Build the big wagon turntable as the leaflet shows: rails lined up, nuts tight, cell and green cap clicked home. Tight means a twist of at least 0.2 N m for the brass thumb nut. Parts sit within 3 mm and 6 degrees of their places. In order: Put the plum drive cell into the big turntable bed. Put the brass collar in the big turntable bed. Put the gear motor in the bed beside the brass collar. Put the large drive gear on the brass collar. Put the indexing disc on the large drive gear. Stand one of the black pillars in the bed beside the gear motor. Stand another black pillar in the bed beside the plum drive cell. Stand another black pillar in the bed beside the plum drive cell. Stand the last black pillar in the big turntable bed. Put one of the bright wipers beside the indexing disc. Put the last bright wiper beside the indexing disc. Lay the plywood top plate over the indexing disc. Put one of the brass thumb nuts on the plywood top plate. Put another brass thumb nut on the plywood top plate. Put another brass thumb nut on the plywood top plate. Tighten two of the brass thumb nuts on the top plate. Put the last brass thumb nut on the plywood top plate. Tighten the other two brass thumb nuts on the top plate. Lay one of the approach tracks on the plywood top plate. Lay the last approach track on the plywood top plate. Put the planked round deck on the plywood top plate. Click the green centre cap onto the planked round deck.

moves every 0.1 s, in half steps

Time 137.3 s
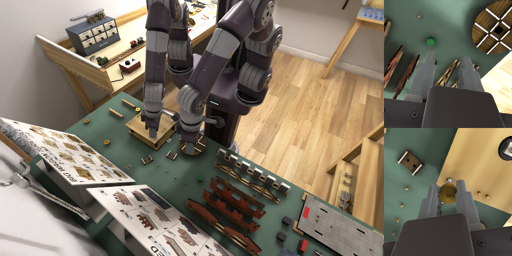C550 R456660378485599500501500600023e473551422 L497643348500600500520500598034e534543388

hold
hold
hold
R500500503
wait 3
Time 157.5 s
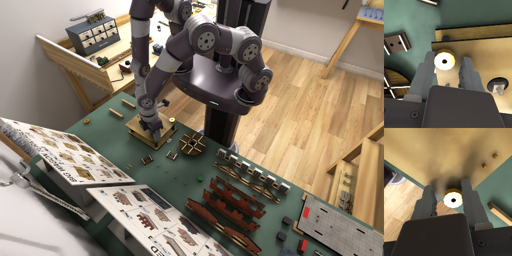C550 R443668424499600500405499470036e460546443 L455667378500600500436500577035e503562395

R500498531 L480498488
R498498535 L473498486
R502500537 L469498492
R512500537 L467496499
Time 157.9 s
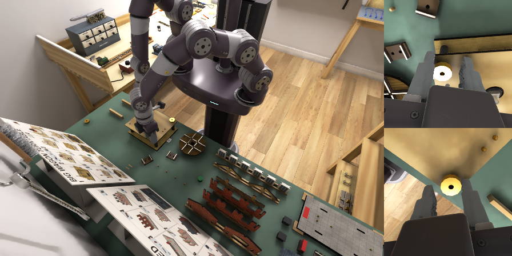C550 R442668429499600499405499470036e459545446 L451668375501600500436501577036e500565393

R526500531 L468496514
R538500523503500497500 L478496529
R544500505 L496496532
R533498483 L510498528
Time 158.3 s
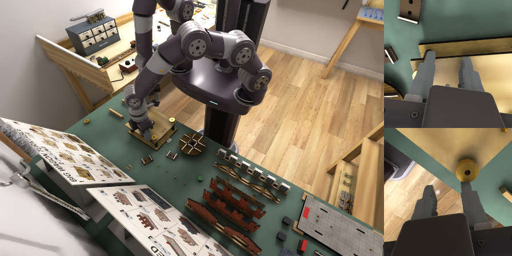C550 R447668434500600500404500471035e462544448 L445667379499600500436500577034e498567395

R521498472 L522498526
R513498463 L531498521
R509498461 L533498517
R506498461 L533498517
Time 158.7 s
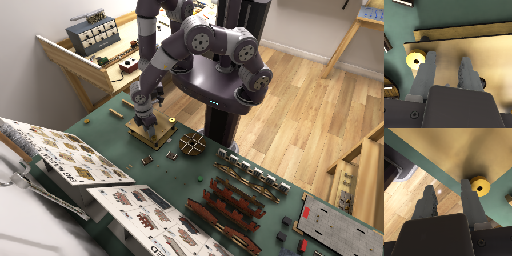C550 R451668428500600502404501470034e464544444 L449667384499600500436499577033e500564398

R500498463 L535498510
R491498468 L538498502
R478498471 L534498487
R467498483 L523498475
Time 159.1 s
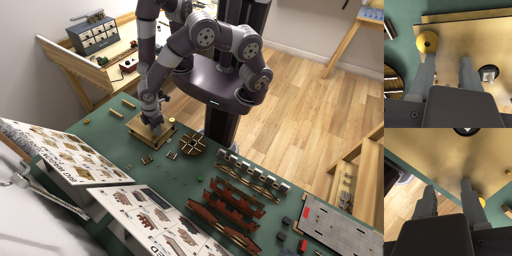C550 R450668422501600501405501470035e463546441 L456667385499600501436499577034e503561398

R467498501 L508500472
R474498516 L495500473
R482500531 L483498473
R489500540 L474498478
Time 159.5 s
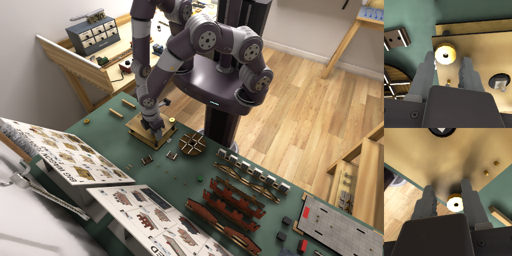C550 R444668422500600499405500470036e460546442 L456667379500600501435500576034e503562395

R493500542 L473498483
R498498538 L472496485
R504498539 L470496489
R511500535 L466496497
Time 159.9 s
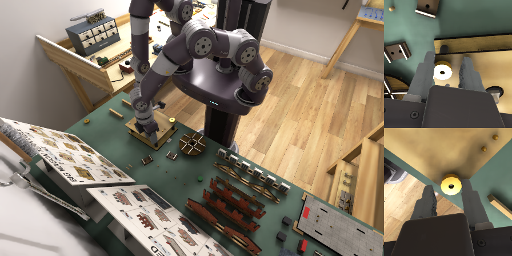C550 R442668429499600499405499470037e459545446 L451668375501600500436500577036e500565393

R526500531 L468498514
R538500523 L478498529
R542500504 L496498532
R533498483 L510498528
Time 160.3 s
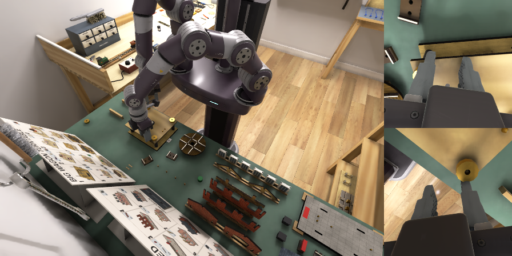C550 R447668433500600500404500471035e462544448 L445667379499600499436500577034e498567395

R521498472 L522498526
R514500464 L532498523
R509500461 L534498519
R506498461 L533498517
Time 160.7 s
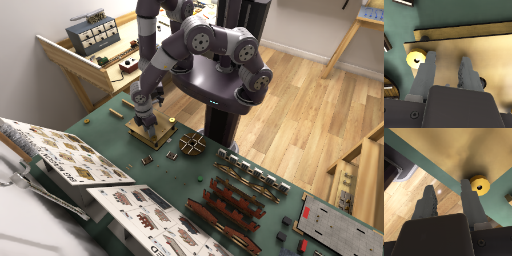C550 R451668428500600502404501470034e464545444 L450667384498600500436499577033e500564398

R500498463 L533498511
R492498465 L537498500
R478498471 L534498487
R467498483 L523498475
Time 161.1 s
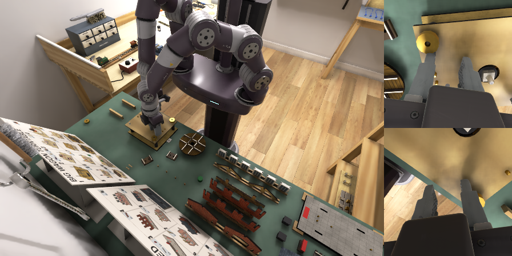C550 R450668422501600501405501470035e463546441 L456667385499600501436499577034e503561398

R467498501 L509498474
R472498516 L495498473
R482498531 L483498473
R490498537 L474498478
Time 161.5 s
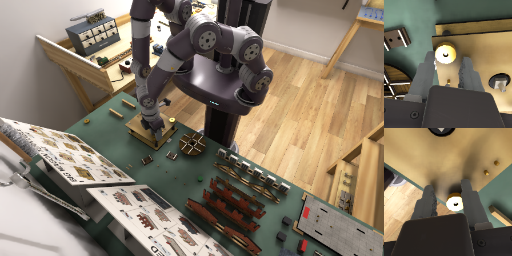C550 R444668422500600500405500470036e460546442 L456667379500600501435500576034e503562395

R495498538 L476498484
R497498531503496500500 L478498487498494501500
R498500510502470499500 L498498494500456503500
R497500490502442499500 L514498501500416503500
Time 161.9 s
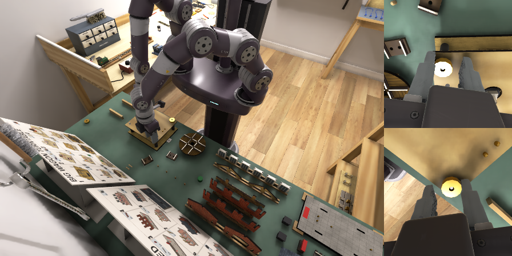C550 R442668427500600500408500461035e459545445 L453667376501600500426500568034e502564393

R497500487501426502500 L518500503498396501500
R499500493501424502500 L508500501498392501500
R502500499500426500500 L503500500500392500500
R501500502500426500500 L500498500500392500500
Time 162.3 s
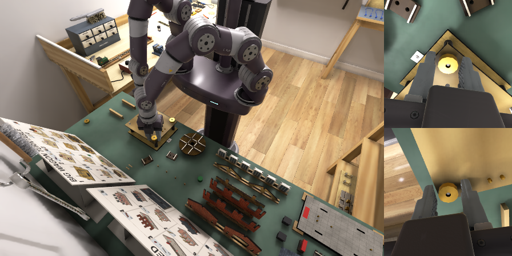C550 R442669425500600500442501419035e458546443 L455668377500600500400500496034e503563394

R501500502500426500500 L500500500500394500500
R503500500500424500500 L503500500500394500500
R503500500500426500500 L503500500500394500500
R503500500500426500500 L503500500497392500500
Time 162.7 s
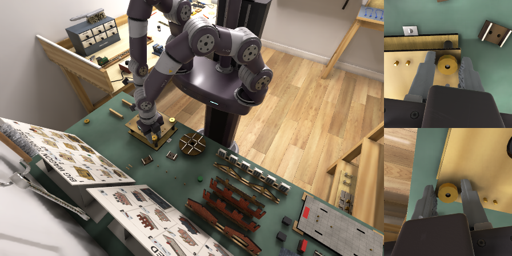C550 R442669425501600501494501400035e458546443 L455668376500600501433500425034e503563393

R503498500498426501500 L503500500497394500500
R501498502498430501500 L501500502500402500500
R501498502500456500500 L501498502500436500500
R503500500500484500500 L503498500
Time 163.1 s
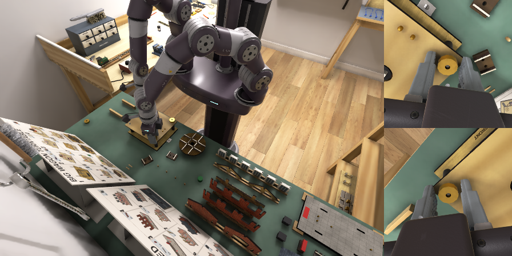C550 R442669425501600500539500408035e458546443 L455668376500600500494500400034e502563393

hold
R503498500
R501496502500502500477 L503498500500500500478
R501498502
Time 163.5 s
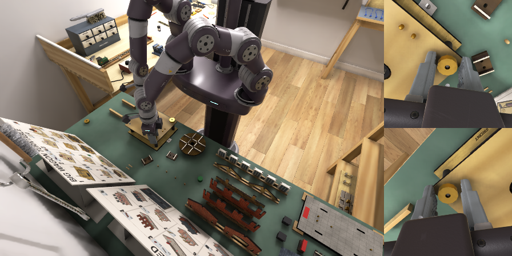C550 R442669425501600500540500409033e458546443 L455668376500600500495500400025e502563394

hold
hold
R503500500500506500500 L501498502500508500500
R503500500500544500500 L501498502500544500500
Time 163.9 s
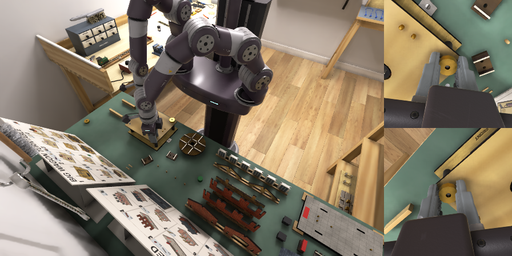C550 R442669426501600500539500408023e458546443 L455668376500600500493500400023e502563393

R503500500500584500500 L501498502501584502500
R503500500500602500500 L501498502501602502500
R503498500500604500500 L501498502501604502500
R503498500500606500500 L501498502501604502500
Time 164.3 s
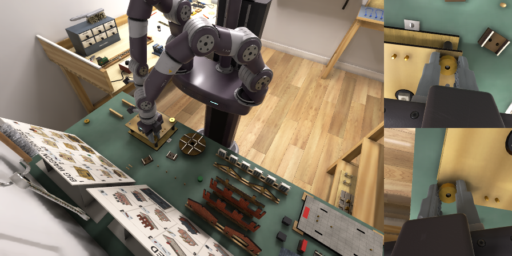C550 R442669425501600500472500404023e458546443 L455668376500600500431500427023e502563394

R503498500500608500500 L501498502501606502500
R503498500500606500500 L501498502501606502500
R503498500500604500500 L503498503502604499500
R503498500500606500500 L503498503502606499500
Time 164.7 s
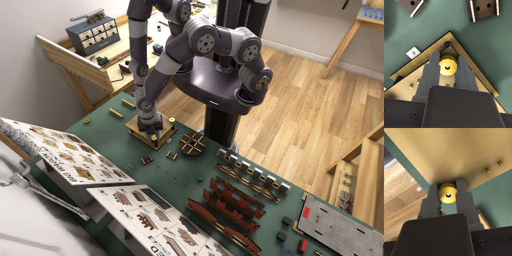C550 R442669425500600500412500453023e458546442 L455668376500600500400500497023e503563394

R503498500500606500500 L503498503500606500500
R503498500500604500500 L503498503503604500500
R503498500500604500500 L504498502503604500500
R503498500500606500500 L504498502500606500500
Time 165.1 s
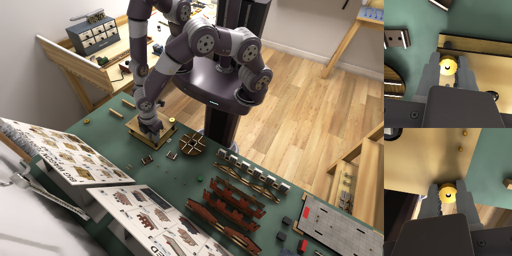C550 R442669425500600501404500528023e458546442 L455668376500600500427500568023e503563393

R503498500500606500500 L504498502500606500500
R503498500499606498500 L504498502500606500500
R503498500499606498500 L504498502500606500500
R503498500500606500500 L504498502502606499500
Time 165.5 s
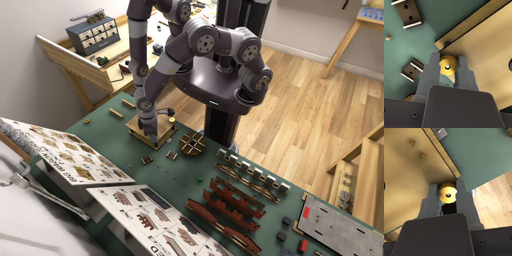C550 R441669425500600501453500588023e458546442 L455668376500600500497500600023e502563394

R503498500500606500500 L504498502502604499500
R503498500500606500500 L504498502503606500500
R503498500500604500500 L503498500501606502500
R503498500500604500500 L503498500501604502500
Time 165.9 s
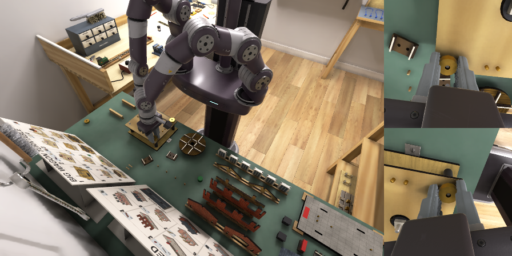C550 R441669426501600501529499596023e458546442 L455668376500600500569500573023e502563394

R503498500500606500500 L503498500500604500500
R503498500500606500500 L503498500500606500500
R503498500500606500500 L503496500500606500500
R503498500500606500500 L503496500500606500500
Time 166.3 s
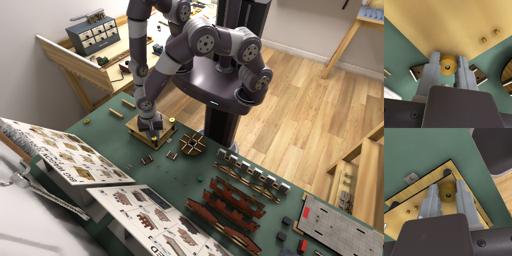C550 R442669426501600501588499547023e457546442 L455668376500600500600500503023e503563394

R503498500500606500500 L503496500502606499500
R503498500500606500500 L503496500502606499500
R503498500500598500500 L503496500500598500500
R503498500500562500500 L503496500500562500500
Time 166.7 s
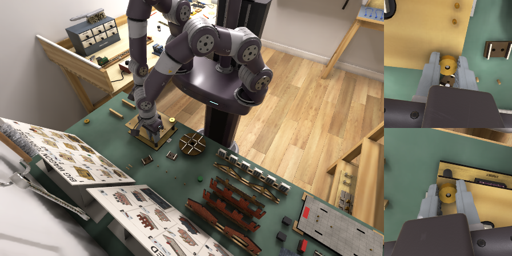C550 R442669426501600500596499473023e457546442 L455668376500600500574499433023e502564394

hold
L503496500501504502500
R503498500500500500500
L503496500500500500500
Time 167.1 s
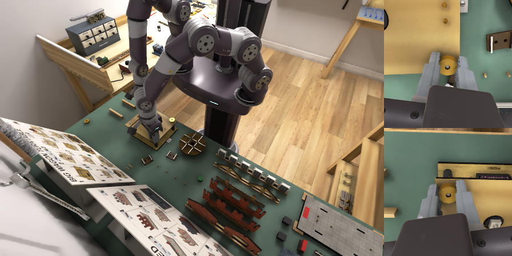C550 R442669426501600500593500464023e457546442 L455668376500600500567500426023e503563394

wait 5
L503494500
hold
hold
R503498500500456500511 L503494500500456500511
R503498500500412500500 L503494500500412500500
R503498500500394500500 L503496500500394500500
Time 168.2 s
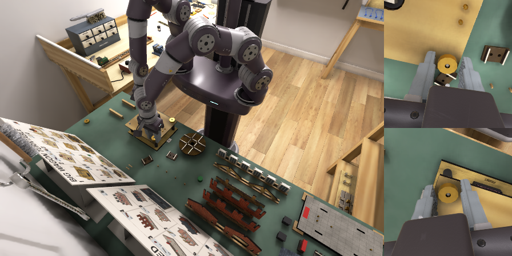C550 R442669426501600501600499504034e457546442 L455668376500600500591500459034e503563394

R503498500500392500500 L503500500499392498500
R502498499500394500500 L503500500499394498500
R502498499500394500500 L503498500500394500500
R503498500500394500500 L503498500500394500500
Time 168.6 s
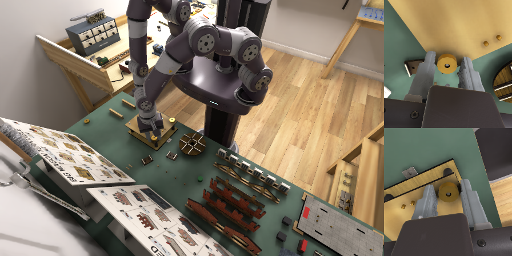C550 R442669425501600501567499575034e458546442 L455668376500600500593500537034e503563393

R501498502500392500500 L503498500500392500500
R501498502500394500500 L501498502499394498500
R501498502500392500500 L501498502499392498500
R503498500500392500500 L501498502500392500500
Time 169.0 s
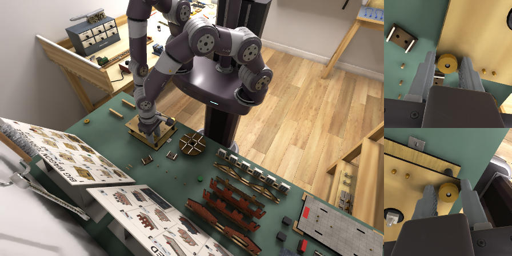C550 R441669425500600501493499600034e457546442 L455668376500600500538500592034e503563394

R503498500500392500500 L503498500500394500500
R503498500500394500500 L503498500500394500500
R501498502500408500478 L503498500500408500478
R501498502500482500500 L503498500500482500500
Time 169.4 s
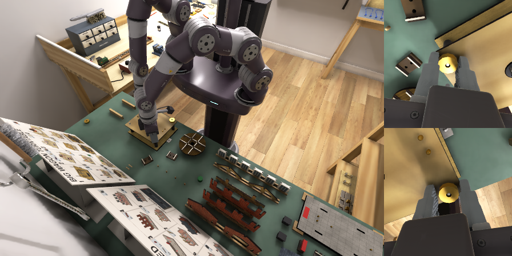C550 R441669425501600500432500573025e457546442 L455668376500600501472499596025e503563393

R503498500500560500500 L503498500500560500500
R503498500500600500500 L503498500500600500500
R503498500500608500500 L503498500500608500500
R503498500500610500500 L503498500501610502500
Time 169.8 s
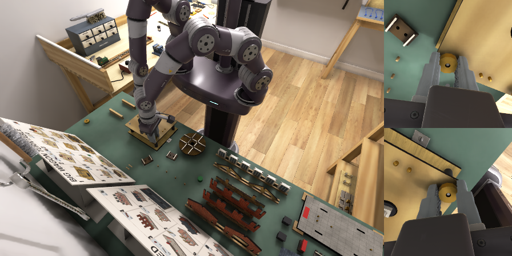C550 R442669426501600501496499600024e457546442 L455668376501600500541500591023e503563394

R503498500500602500500 L501498502501602502500
R503498500500492500500 L503498500500490500500
hold
L503498500500474500500
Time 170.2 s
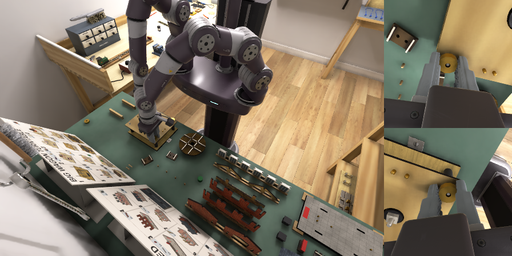C550 R442669426501600501503499600023e457546442 L455668376500600500547500588023e503563393

R503498500500498500500
hold
R503498500500502500500 L503498500500498500511
R503498500500534500500
R503498500500574500500
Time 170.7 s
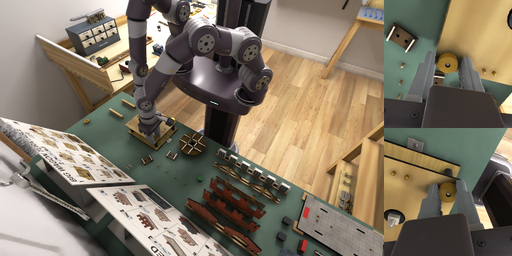C550 R442669426501600501512499599023e457546442 L455668376500600500547500588034e503563393

R503498500500598500500
R503498500500600500500
R503498500500580500500
R503498500500484500500
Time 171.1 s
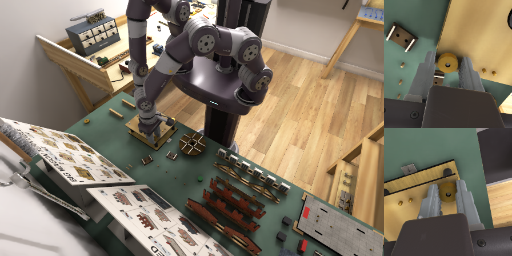C550 R442669425501600501570499571023e457546442 L455668376500600500547500589034e503563393

hold
hold
hold
hold
R501498502500498500513 L503498500500500500503
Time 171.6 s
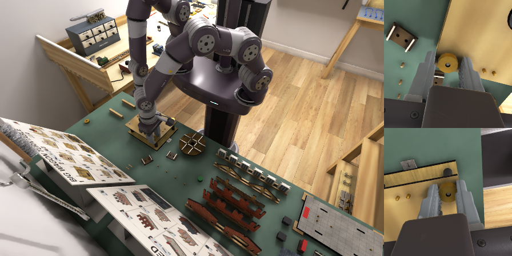C550 R442669425501600501556499583023e457546442 L455668376500600500546500589034e503563393

hold
hold
hold
L501498502500500500503
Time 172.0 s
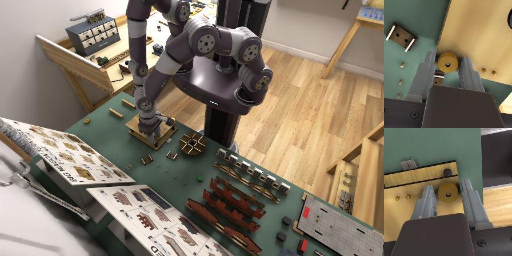C550 R442669426501600501556499583036e457546442 L456668376501600500546500589037e503563393

hold
R502496499500498500500 L503496500
R494480500500494500500 L504484499
R480464498500488500500 L506468498
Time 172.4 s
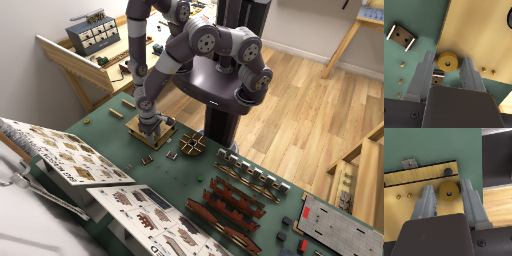C550 R441667425501600501554499584036e458545443 L456667376501600500546499589037e503563394

R455460496500476500500 L515454493
R425468492498460501503 L524448485500500500497
R403480490500448503500 L533456477
R392492489501444502500 L541470471500500500500
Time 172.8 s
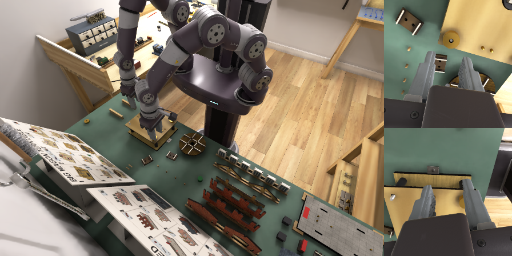C550 R426661424501600500530500595039e454544446 L460657373500600500546500589034e509556393

R389498489501442502500 L536484475
R389498489500440503500 L529492481
R388498487500440503500 L518496490
R388500487500440503503
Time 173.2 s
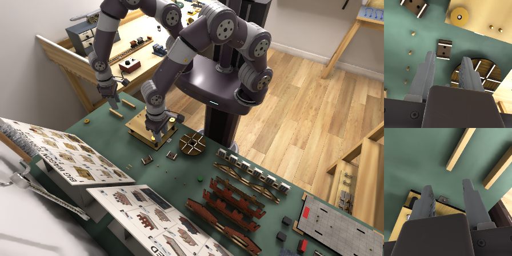C550 R402661420501600500486500599039e440550443 L466655369500600500546500589034e514553392

R389500489500440503500 L504500502
R389500489500440503500
R388506487501440504500
R393516488501442504500
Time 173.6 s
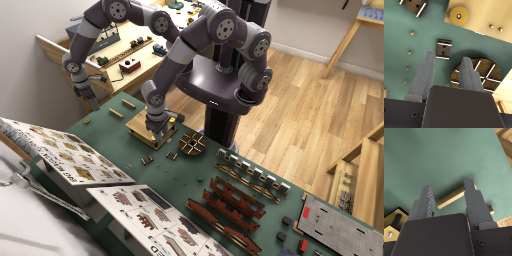C550 R378661418501600500445501583042e427561441 L466655369500600500547500589034e514553392

R413536490500454503500
R438552492498466504500
R465552496498480504500
R486542499500492503500
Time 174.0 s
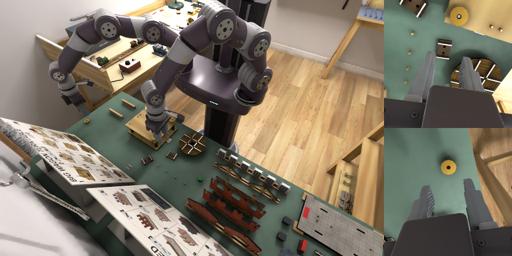C550 R363671416501600500425501566042e417576439 L466655369500600500547500589034e514553392

R497524500500498503500
hold
hold
hold
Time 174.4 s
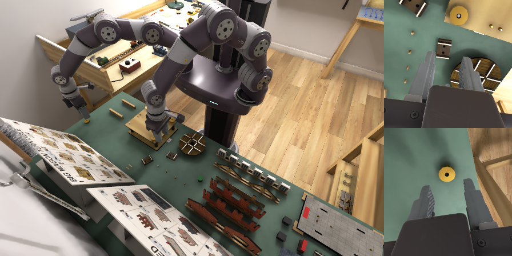C550 R363674416500600500424500565042e416578439 L466655369500600500547500589034e514553392

hold
hold
L503500500
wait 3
R503510500500496500500
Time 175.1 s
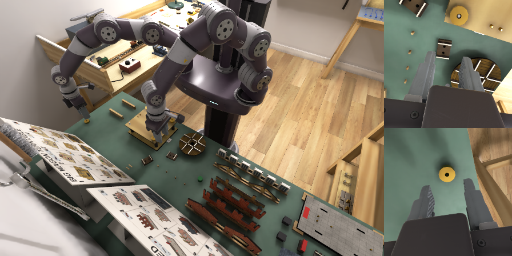C550 R363674416500600500424500565042e416578439 L466655369500600500547500589034e514553392

R503524500500492500500
R503536500500492500500
R500540500
R501536502
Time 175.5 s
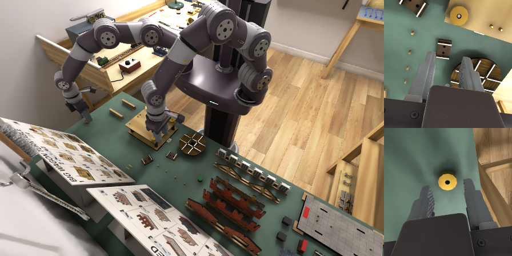C550 R363681416500600500421500562042e414583438 L466655369500600500547500589034e514553392

R503524500
R503512500
hold
hold
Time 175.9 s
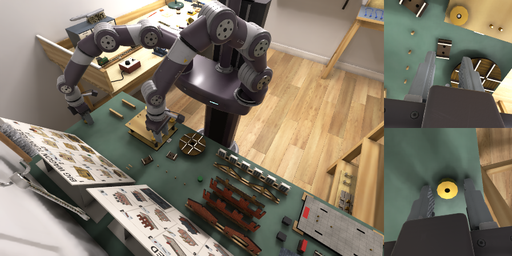C550 R363685416500600500421500562042e413585438 L466655369500600500547500589034e514553392

R503496500500498500471
hold
hold
hold
